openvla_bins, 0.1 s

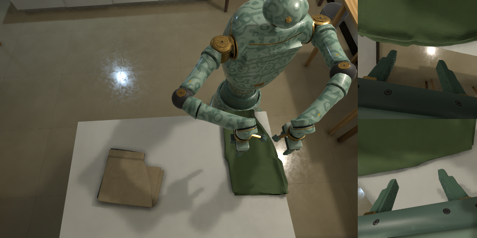R 269 126 1113, 5 45 89, 3 89 -46, 73. L 483 118 1109, 4 45 89, -3 -89 45, 73. Base. Camera 1246, -4 -45 -89

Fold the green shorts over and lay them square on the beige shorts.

130 132 139 128 128 128 177 127 132 139 128 128 128 170 128 128 128
